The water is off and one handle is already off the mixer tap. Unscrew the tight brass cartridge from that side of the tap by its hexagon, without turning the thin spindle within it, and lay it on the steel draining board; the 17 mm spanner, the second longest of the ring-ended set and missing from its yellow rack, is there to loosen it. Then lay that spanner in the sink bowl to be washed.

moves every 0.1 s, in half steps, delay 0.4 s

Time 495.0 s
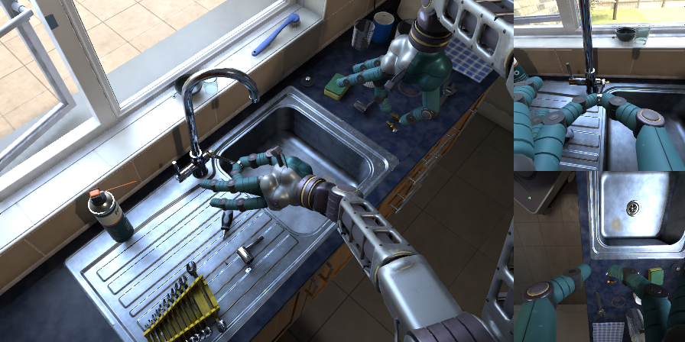C557 R592713432500600500430500571034t500467732i537663707m500530735r463664706e601602322 L490755411429541558565504576000t500515731i537376732m500490733r463376732e567656271

L504450497
L488422514496498498500
L470404532
L459402542
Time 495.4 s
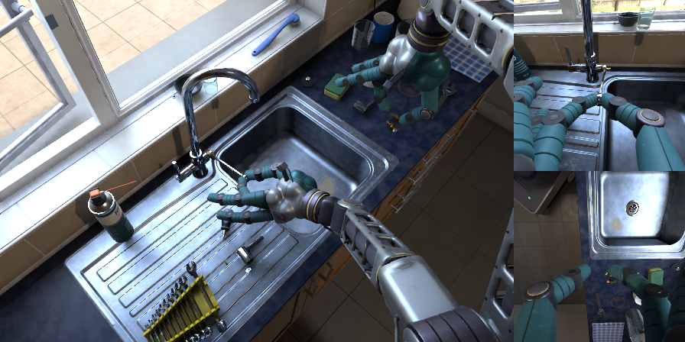C557 R592714432500600500430500571034t500467732i537663707m500530735r463664706e601602322 L492761409429541557564504577000t500515731i537376732m500490734r463376732e567656271

L452412552
L444420557
L445436560
L446452558
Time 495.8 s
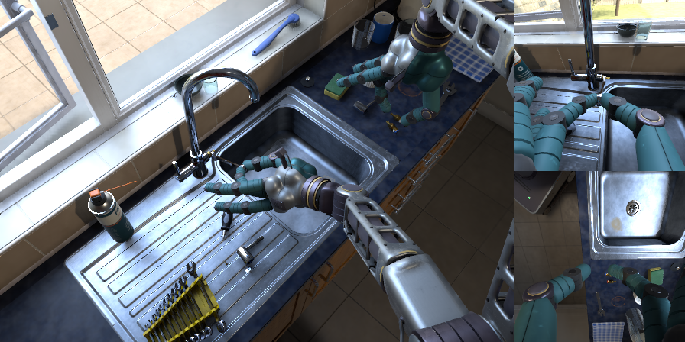C557 R593713432500600500430499571034t500467732i537663707m500530735r463664706e601602322 L490748411429543556563505577000t500514731i537376732m500490734r463376732e566651269

L453466553
L470478529
L490488511
hold
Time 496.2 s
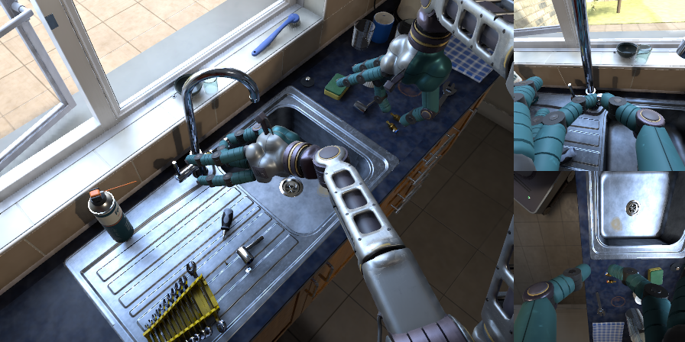C557 R592714432500600500430499571034t500467732i537663707m500530735r463664706e601602322 L478732423429546554563506578000t500514731i537376732m500490734r463376732e560660271

hold
hold
L502496496504502502500
L501498498
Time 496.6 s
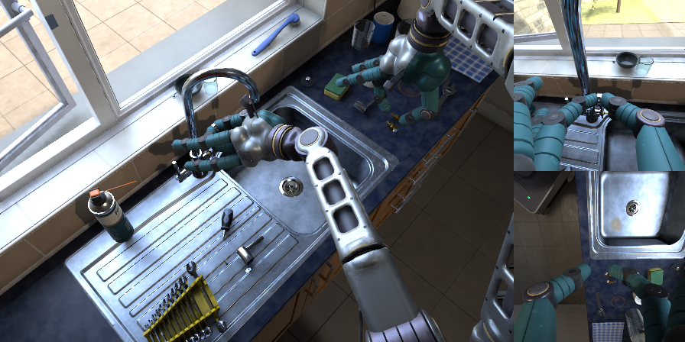C557 R592714432500600500430500571034t500467732i537663707m500530735r463664706e601602322 L471728431430545555563505577000t500515731i537376732m500490734r463376732e558672275

L498500499
L499508502
L496512503
L509516491
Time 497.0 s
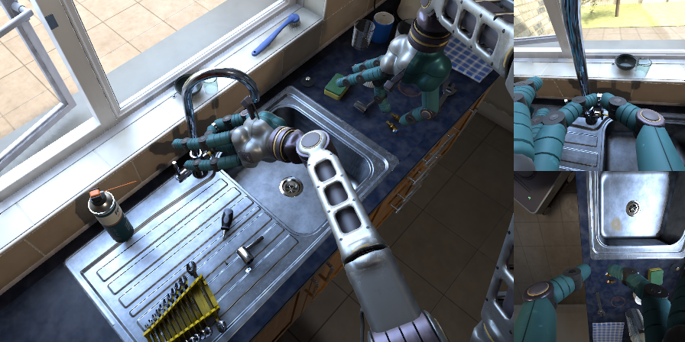C557 R592714432500600500430500571034t500467732i537663707m500530735r463664706e601602322 L471728431429543556564505577000t500515731i537376732m500490734r463376732e558670274

L530522468
L547528450
L556544438
L560560434e532456494
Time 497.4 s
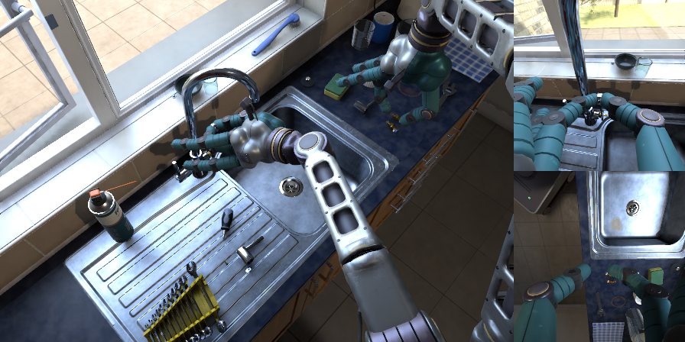C557 R592714432500600500430500571034t500467732i537663707m500530735r463664706e601602322 L470730431430544556564505577000t500514731i537376732m500490734r463376732e558672275

L559576436e532476503
L554590442e527498509
L542602452e518522518
L532608462
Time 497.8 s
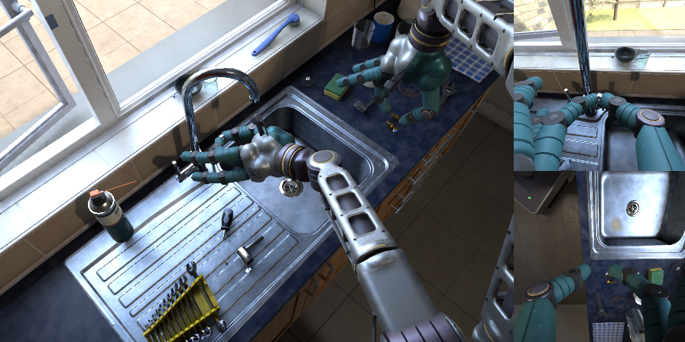C557 R592713432500600500430500571034t500467732i537663707m500530735r463664706e601602322 L480737422430541558565504576000t500515731i537376732m500490734r463376732e563656270

L521576472
L513524482
L511484487496498498500
L512474486
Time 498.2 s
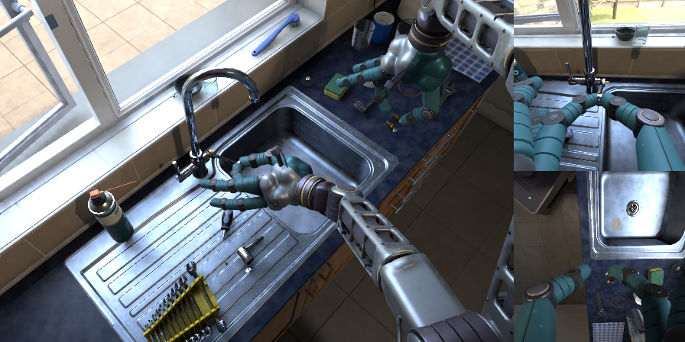C557 R592714432500600500430500571034t500467732i537663707m500530735r463664706e601602322 L489753412430541558565504576000t500515731i537376732m500490733r463376732e568654270

L504450497
L486422515
L469406531
L459402542
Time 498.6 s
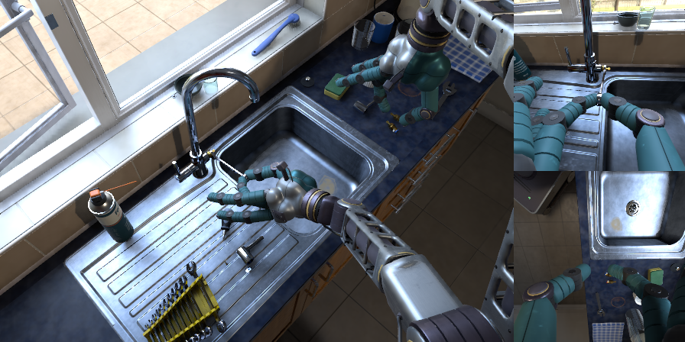C557 R592714432500600500430500571034t500467732i537663707m500530735r463664706e601602322 L493761408429542557564504577000t500514731i537376732m500490734r463376732e569654271

L453410550
L446420558
L445438560
L449454557
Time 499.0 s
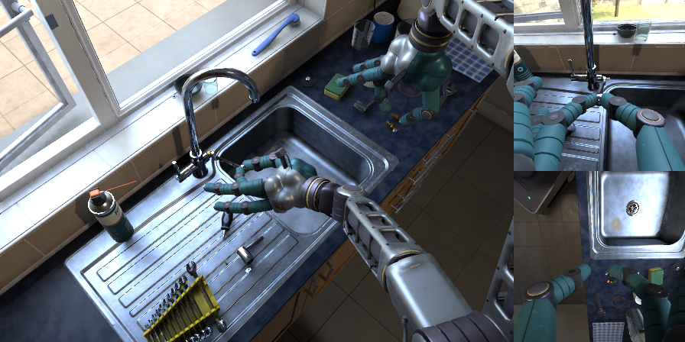C557 R592714432500600500430499571034t500467732i537663707m500530735r463664706e601602322 L489745413429543556564505577000t500514731i537376732m500490734r463376732e566652268

L452466552
L470482534
L484496514
L495504506
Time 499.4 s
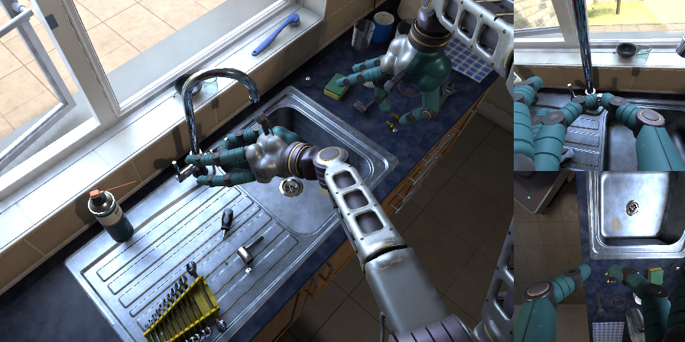C557 R592714432500600501430499571034t500467732i537663707m500530735r463664706e601602322 L477731425429546554563505577000t500514731i537376732m500490734r463376732e560664272

L499512502
L517520484
L538524461
L550534445
